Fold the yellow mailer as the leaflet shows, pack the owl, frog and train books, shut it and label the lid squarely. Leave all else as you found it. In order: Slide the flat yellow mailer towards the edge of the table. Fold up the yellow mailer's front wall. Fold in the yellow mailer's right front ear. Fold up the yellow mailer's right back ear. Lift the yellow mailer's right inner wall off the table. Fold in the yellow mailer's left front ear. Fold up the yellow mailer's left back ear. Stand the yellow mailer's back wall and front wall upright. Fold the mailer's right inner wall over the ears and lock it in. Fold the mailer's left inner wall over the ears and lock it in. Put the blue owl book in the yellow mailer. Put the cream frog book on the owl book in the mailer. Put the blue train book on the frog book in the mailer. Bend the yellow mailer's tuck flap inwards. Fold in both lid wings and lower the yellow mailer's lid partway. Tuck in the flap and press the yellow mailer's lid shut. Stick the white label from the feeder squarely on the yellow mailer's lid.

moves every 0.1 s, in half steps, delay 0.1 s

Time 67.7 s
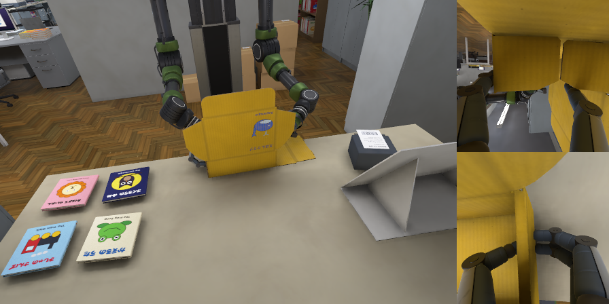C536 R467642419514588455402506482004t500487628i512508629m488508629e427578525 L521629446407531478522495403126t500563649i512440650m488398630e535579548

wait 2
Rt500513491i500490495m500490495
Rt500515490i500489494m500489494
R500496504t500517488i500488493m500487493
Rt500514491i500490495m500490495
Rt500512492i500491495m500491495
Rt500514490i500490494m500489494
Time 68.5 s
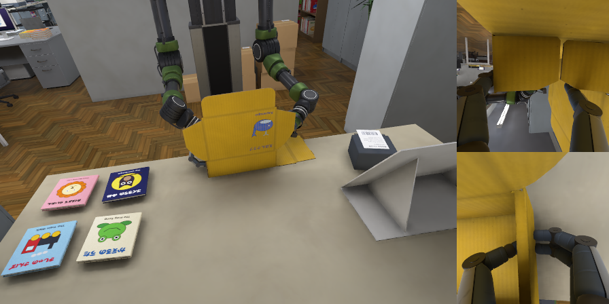C536 R467642420513588455402506482004t500487628i512508629m488508629e427578525 L521629446407531478522495403126t500563649i512440650m488398630e535579548

Rt500511492i500492495m500491495
hold
R500498502498500500500t500511493i500492496m500492496
R500500502493504505500t500509494i500493496m500493496
R500502502487508511500t500508495i500494497m500494497
R502502502482510514500t500507496i500495498m500495498
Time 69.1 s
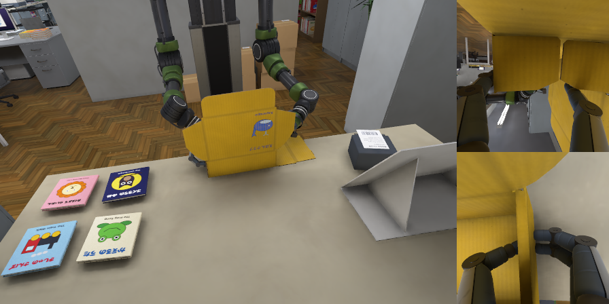C536 R466642420509587452401502484004t500487628i512508629m488508629e427578527 L521629446407531478522495403126t500563649i512440650m488398630e535579548

R502504502478510514500t500505497i500497498m500496498
R502504502475508509500t500504498i500497499m500497499
R500506502472504501500
R500510502472502497500t500502499i500497498m500497500
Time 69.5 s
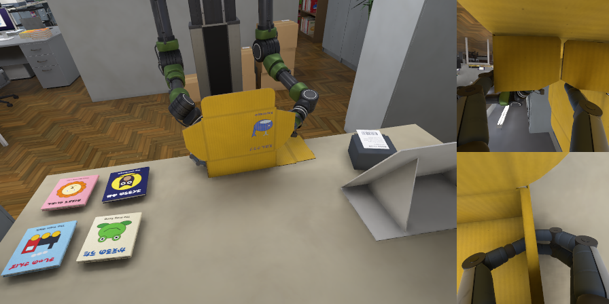C536 R467642419502579439401494489005t500487628i512509630m488509629e426579533 L521629446407531478522495403126t500563649i512440650m488398630e535579548

R500514502474500497500m500498500
R500520504482500498500t500502500
R497526506486500498500t500502499i500498498
R497530506i500498499
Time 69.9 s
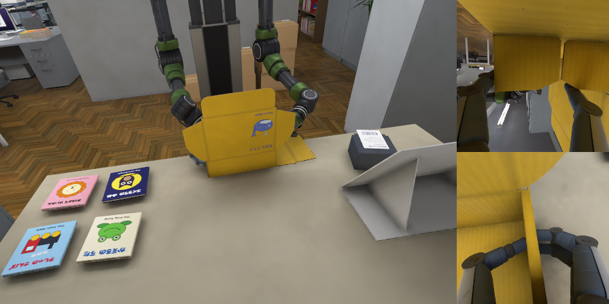C536 R467642419501574433401494491005t500487628i512509630m488510630e426579535 L521629447407531478522495403126t500563649i512440650m488398630e535579548

R499532506
R499532506
R499530506486496496500
hold
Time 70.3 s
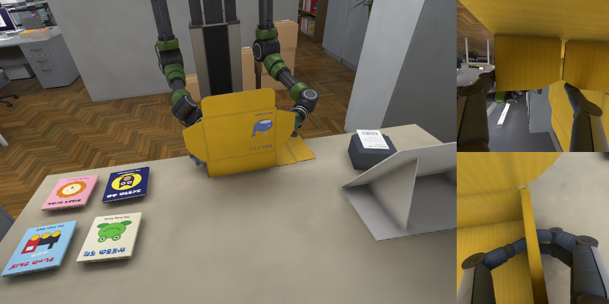C536 R467642419501575433401494492005t500487628i512509630m488509630e426579534 L521629447407531478522495403126t500562649i512441650m488398630e535579548

hold
hold
hold
hold
L496500496
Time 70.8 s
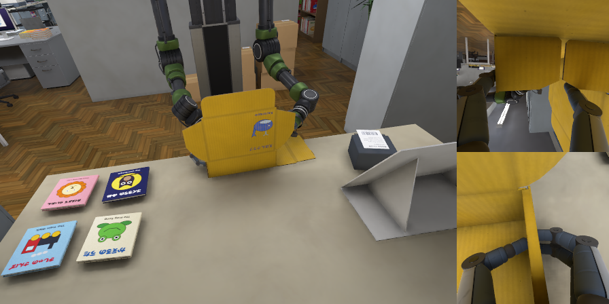C536 R467642418500574432401492491005t500487628i512510630m488509630e426579534 L521629447407531478522495403126t500562649i512441650m488398630e535579548

hold
L496500496
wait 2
R499512508491498491500t500501500i500499500m500499500
R501496508491496489500t500499500i500499500m500499500
R501488506t500498500i500501500m500501500
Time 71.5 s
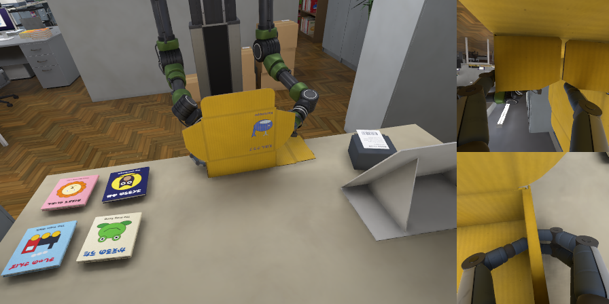C536 R466642419500575433401493492006t500486628i512510630m488510630e426579535 L521629446407531478522495403125t500562650i512441650m488398630e535579547

R502482504487494494500t500497500i500503500m500503500
R502482504t500496500i500504499m500503499
R502484504t500492500i500510499m500510499
R502486502t500484501i500518500m500518500
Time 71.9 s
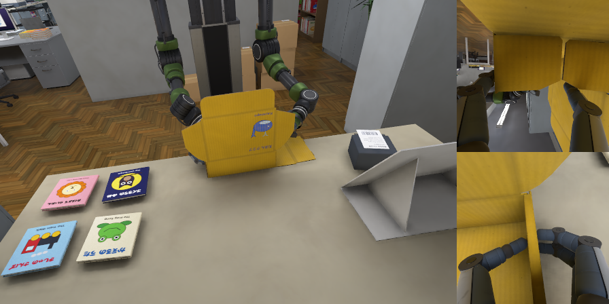C536 R467639419504571430401495490015t500482628i512515630m488514630e425579538 L520629446407531478522495403125t500562650i512441650m488398630e535579548

R500482500t500477512i500524509m500524509
R502454504510496497500t500473517i500523515m500523515
R503424510523494497500t500481514i500516513m500517513
R510412519534494498500i500508507
